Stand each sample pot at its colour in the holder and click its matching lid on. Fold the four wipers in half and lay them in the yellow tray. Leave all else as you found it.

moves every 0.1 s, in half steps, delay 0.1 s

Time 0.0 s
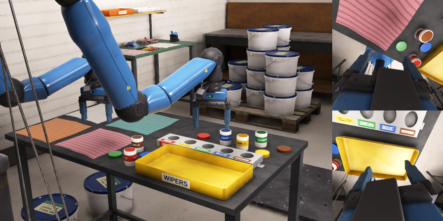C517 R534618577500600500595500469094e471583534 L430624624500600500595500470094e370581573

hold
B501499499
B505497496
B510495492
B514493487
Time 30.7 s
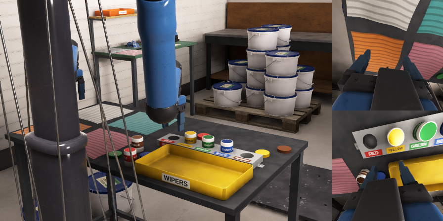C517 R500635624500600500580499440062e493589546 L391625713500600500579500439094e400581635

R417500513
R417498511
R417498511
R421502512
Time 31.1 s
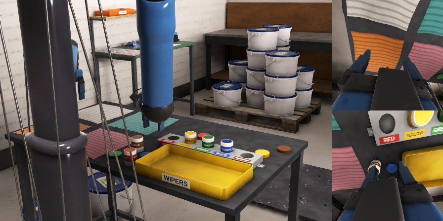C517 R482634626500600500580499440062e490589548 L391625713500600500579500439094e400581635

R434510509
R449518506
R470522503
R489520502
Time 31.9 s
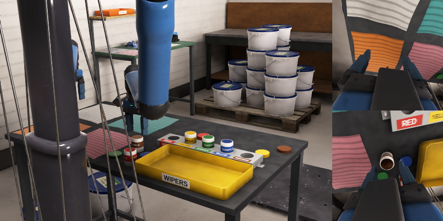C517 R468639628500600500580500440062e486588551 L391625713500600500579500439094e400581635

R500500500
hold
R500504502
R500514502
R500526502
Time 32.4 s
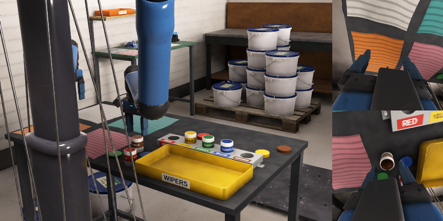C517 R468640629500600500580500440062e486588551 L390625713500600500579500439094e400581635

R500536502
R500536500
R500528498
R500518498
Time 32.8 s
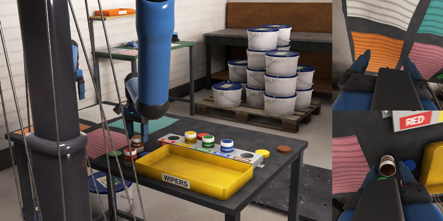C517 R467647629500600500580500440062e486588551 L391625713500600500579500439094e400581635

R500508500
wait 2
R500500500500500500460
R500500500500500500460
R500500500500500500460
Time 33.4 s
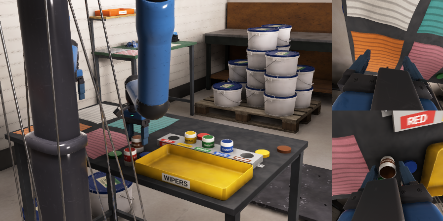C517 R467650629500600500580500440062e486588551 L391625713500600500579500439094e400581635

hold
hold
R500498498500500500460
R500498498500500500490
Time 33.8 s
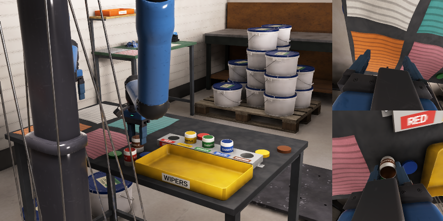C517 R467650629500600500580500440045e486588551 L391625713500600500579500439094e400581635

R500498500500500500490
R500498500500500500490
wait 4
R498488500
R498474500
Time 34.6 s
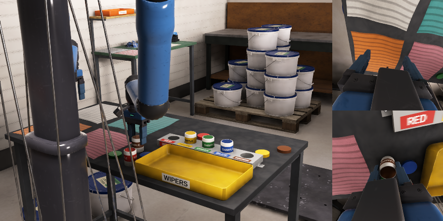C517 R468649629500600500580500440045e486588551 L391625713500600500579500439094e400581635

R500456500
R502440499
R504430499
R513430497
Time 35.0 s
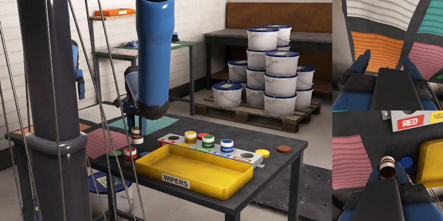C517 R468638629500600500580500440045e486588551 L391625713500600500579500439094e400581635

R536448488
R559472479
R572490474
R574498473
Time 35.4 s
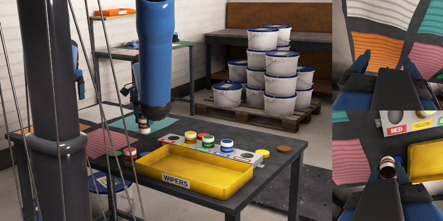C517 R477629626499600500580500440045e488588550 L390625713500600500579500439094e400581635

R574500473
R574500473
R574500475
R574500475
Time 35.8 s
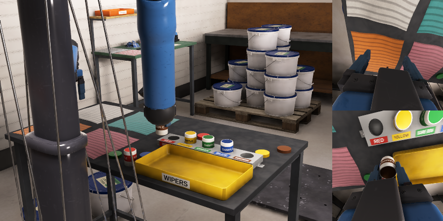C517 R494629620499600500580500440045e491590543 L391625713500600500579500439094e400581635

R574498475
R574500475
R574500475
R574498475
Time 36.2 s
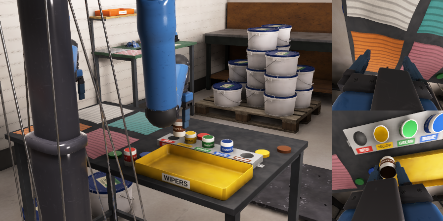C517 R510629614499600500580500440045e493590539 L391625713500600500579500439094e400581635

R574498475
R574500475
R574500475
R574498475
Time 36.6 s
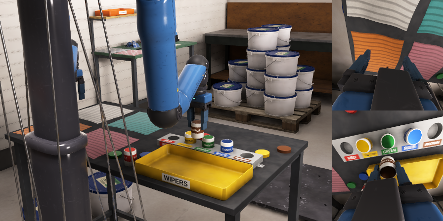C517 R527629609499600500580500440045e495590538 L391625713500600500579500439094e400581635

R574498475
R574498475
R574498475
R574500475
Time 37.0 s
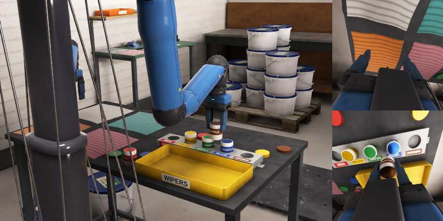C517 R543629603499600500580500440045e498590540 L391625713500600500579500439094e400581635

R574498475
R574500475
R574506475
R567516477
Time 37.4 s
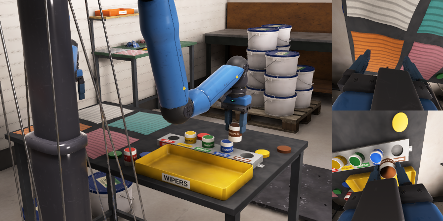C517 R560629597499600500580500440045e504589542 L391625713500600500579500439094e400581635

R545534486
R520548493
R505542497
R498528500
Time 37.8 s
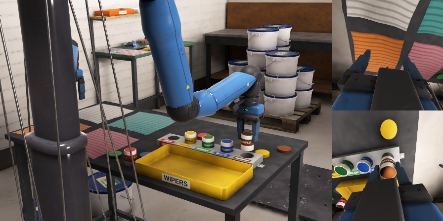C517 R568637594499600500580500440045e508588543 L391625713500600500579500439094e400581635

R498514500
hold
R500498500
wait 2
R500504500
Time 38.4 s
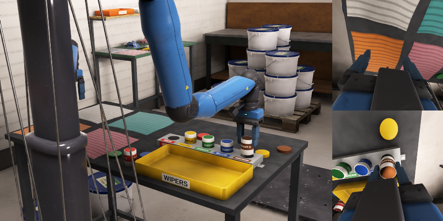C517 R568641594500600500580500440045e507588543 L391625713500600500579500439094e400581635

R500510500
R500516500
R500518500
R500518500
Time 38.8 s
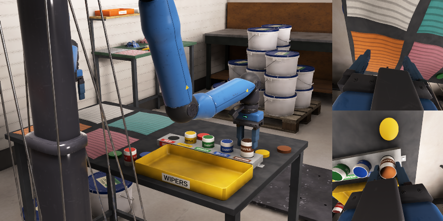C517 R568644594500600500580500440045e507588543 L391625713500600500579500439094e400581635

R500518500
R500516500
R500512500
R498506500
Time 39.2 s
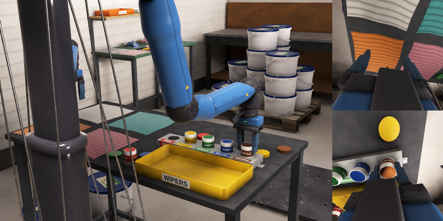C517 R568647594500600500580500440045e507588543 L391625713500600500579500439094e400581635

hold
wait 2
R500500500500500500519
hold
hold
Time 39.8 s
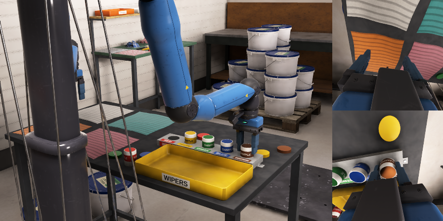C517 R568648594500600500580500440045e507588543 L391625713500600500579500439094e400581635

hold
hold
hold
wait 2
R500490500
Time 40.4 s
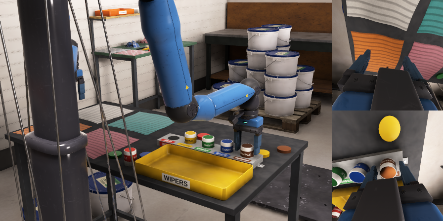C517 R568648594500600500580500440064e507588543 L391625713500600500579500439094e400581635

R500476500
R500458500
R494446499
R473450500
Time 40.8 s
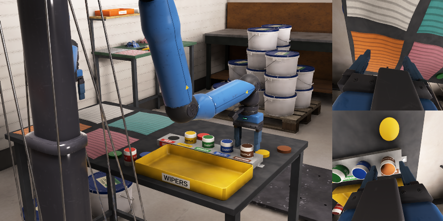C517 R568643595500600500580500440064e507588543 L391625713500600500579500439094e400581635

R451462500
R434480501
R425494503
R421500502
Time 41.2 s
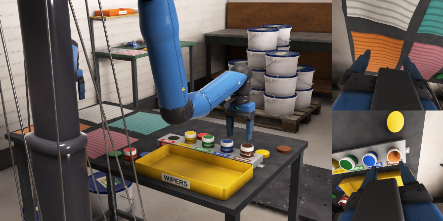C517 R559635595500600500580500440064e502589540 L391625713500600500579500439094e400581635

R423500502
R423500502
R423500502
R424500500
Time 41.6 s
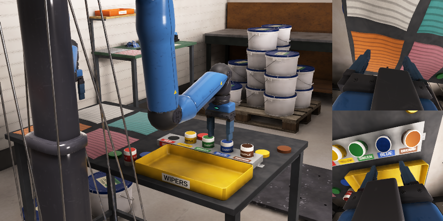C517 R544634595501600500580499440064e494591533 L390625713500600500579500439094e400581635

R424500500
R423500502
R423500502
R425500503
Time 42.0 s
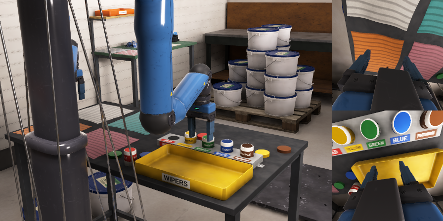C517 R524634596501600499580499440064e489591526 L390625713500600500579500439094e400581635

R425500503
R423500502
R423500502
R423500502
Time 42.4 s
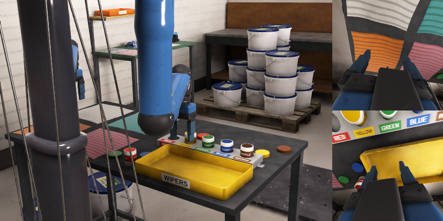C517 R508635596501600499580499440064e489590520 L391625713500600500579500439094e400581635

R423500502
R423500502
R423500502
R423500504
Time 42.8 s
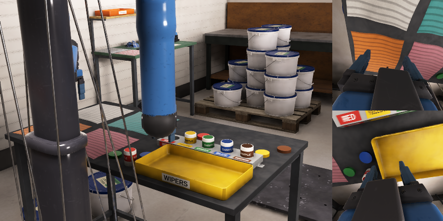C517 R491634596501600500580499440064e491590518 L391625713500600500579500439094e400581635

R423500504
R423500502
R425504503
R434520502
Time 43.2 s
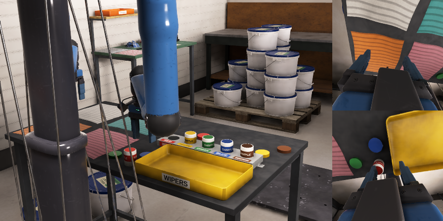C517 R474634597501600500580499440064e493590521 L391625713500600500579500439094e400581635

R448540502
R470554503
R491558502
R500544502
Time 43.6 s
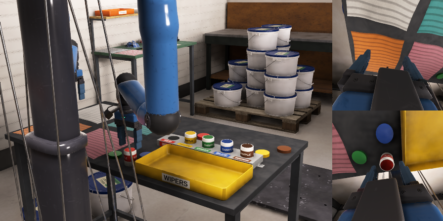C517 R463642597501600499580499440064e493591524 L390625713500600500579500439094e400581635

R500528500
R500514500
hold
hold
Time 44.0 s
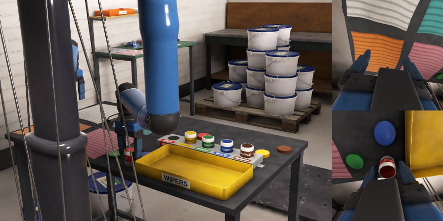C517 R463650597500600500580500440064e493591524 L391625713500600500579500439094e400581635

R500498500500500500460
R500498500500500500460
R500500500502500500460
R500500500
R500500500500500500460
R500498500500500500460
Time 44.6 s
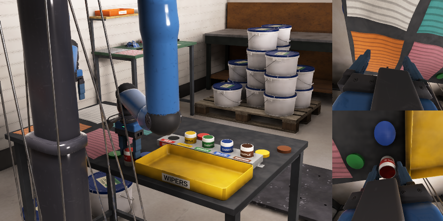C517 R463650597500600500580500440046e494590523 L391625713500600500579500439094e400581635

R500498500500500500490
R500500500500500500490
R500500500500500500490
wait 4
R500488500
R500476500
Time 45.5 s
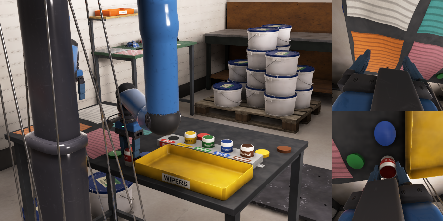C517 R463650597500600500580500440045e494590523 L391625713500600500579500439094e400581635

R500458500
R501444502
R515442516
R527452531
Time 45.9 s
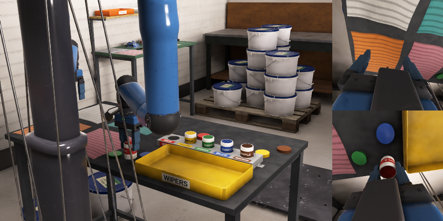C517 R463641597500600500580500440045e493591524 L391625713500600500579500439094e400581635

R541472545
R548490555
R550500557
R550500557
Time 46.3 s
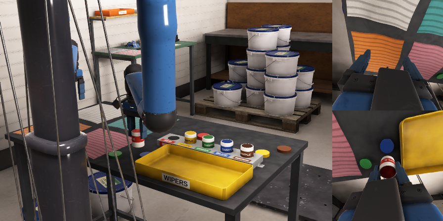C517 R471634607499600500580500440045e491591531 L390625713500600500579500439094e400581635

R550498557
R550498557
R552500558
R552500558
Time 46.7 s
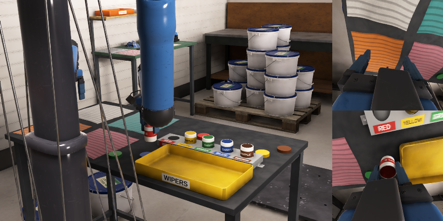C517 R482634620500600500580500440045e490590541 L391625713500600500579500439094e400581635

R550498557
R550498557
R550498557
R548500555
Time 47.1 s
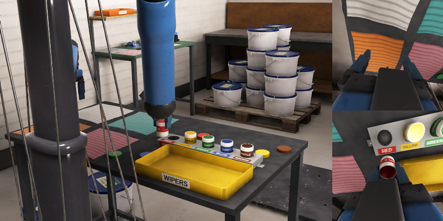C517 R494635632500600500580500440045e492587553 L391625713500600500579500439094e400581635

R542510547
R532522537
R518526521
R507520506
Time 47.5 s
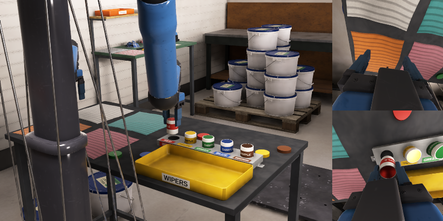C517 R503637643500600500580500440045e495584564 L391625713500600500579500439094e400581635

R500510498
R499502498
hold
hold
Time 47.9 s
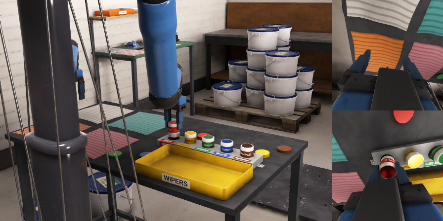C517 R504641644500600500580500440045e495584564 L391625713500600500579500439094e400581635

R498504500
R496510499
R496516499
R498518500
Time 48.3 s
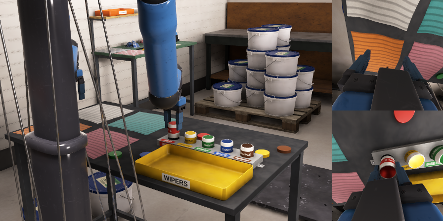C517 R503642644500600500580500440045e495584564 L391625713500600500579500439094e400581635

R500518500
R500518500
R500516498
R500514500
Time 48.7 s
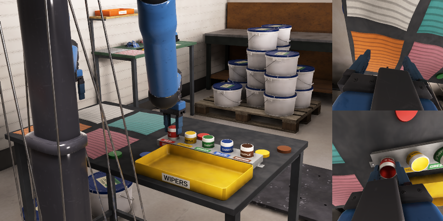C517 R503646644500600500580500440045e495584564 L391625713500600500579500439094e400581635

R500508500
hold
hold
R500500498500500500517
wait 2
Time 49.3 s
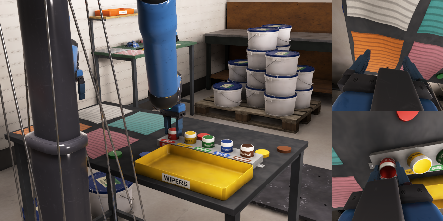C517 R503648644500600500580500440045e495584564 L390625713500600500579500439094e400581635

hold
hold
R500500500
hold
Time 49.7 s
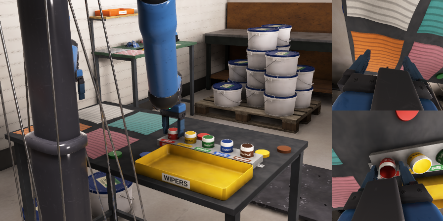C517 R503648644500600500580500440062e495584564 L391625713500600500579500439094e400581635

hold
R500488500
R500476500
R500460500
R505448503500500500503
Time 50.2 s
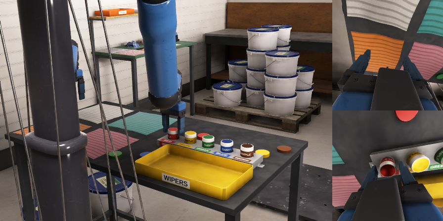C517 R503647644500600500580500440062e495584564 L391625713500600500579500439094e400581635

R530450513
R556464524500500500505
R571482531
R576496535498500500508
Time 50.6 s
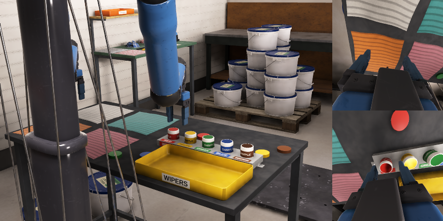C517 R509636647500600501580500440062e497582568 L390624713500600500579500439094e400581635

R577500537
R576500535
R573512532
R563526528
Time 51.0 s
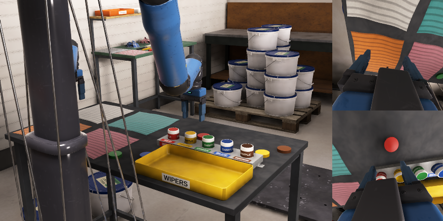C517 R526636655500600499580500440070e505575578 L391625713500600500579500439094e400581635

R539542518
R513552505502500500503
R502544500
R498528500
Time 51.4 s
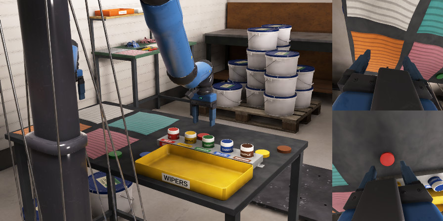C517 R536644659499600500580500440070e510569585 L391625713500600500579500439094e400581635

R498512500
hold
hold
hold
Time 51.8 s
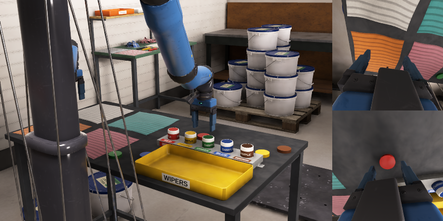C517 R535648659500600500580500440073e511569586 L390625713500600500579500439094e400581635

hold
R500508500
R500516500
R500522502
R500526502
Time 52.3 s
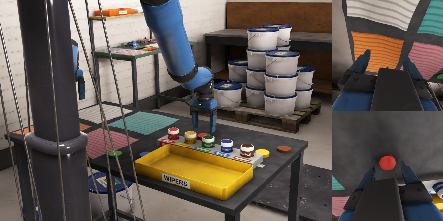C517 R535650659500600500580500440073e511568586 L391625713500600500579500439094e400581635

R500528500
R500526500
R500524500
R500516500
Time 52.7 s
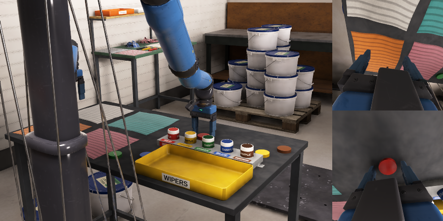C517 R535656659500600500580500440073e512564590 L391625713500600500579500439094e400581635

R500508500
hold
hold
R500502500500500500460
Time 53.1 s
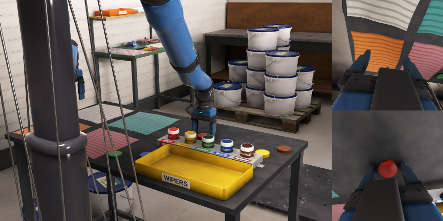C517 R535658659500600500580500440073e513561593 L390624713500600500579500439094e400581635

R500502500500500500460
R500502500500500500460
hold
R500502498500500500460
